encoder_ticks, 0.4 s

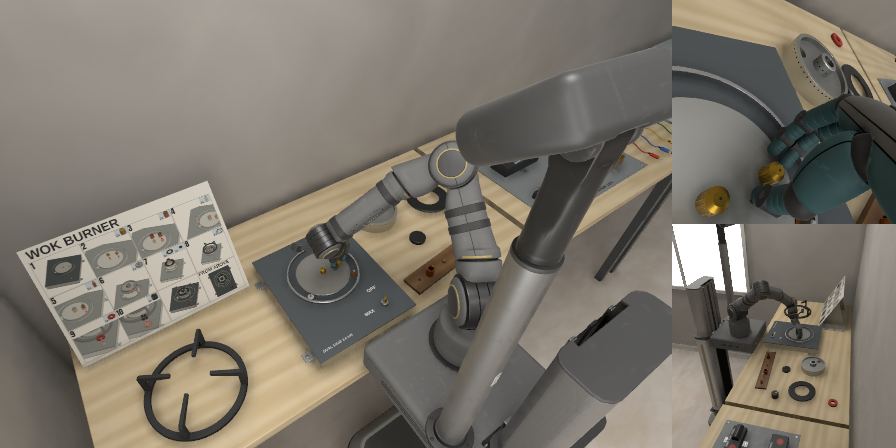R joints 29 45 67 122 96 -79 -39, 422 87 62, 0 0 -100, 53 -85 0, 25, tips 12 20 105, 20 58 105, 5 58 105. Torso joints 577. Base. Camera -193 494 938, 59 -39 -71, -55 -83 -1
2381,2564,2812,3434,3145,1145,1606,25,12,20,105,20,58,105,5,58,105,577,0,0,2048

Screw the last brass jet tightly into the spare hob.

2503,2516,2869,3551,3009,1299,1440,25,12,20,105,20,59,106,5,58,106,578,0,0,2048
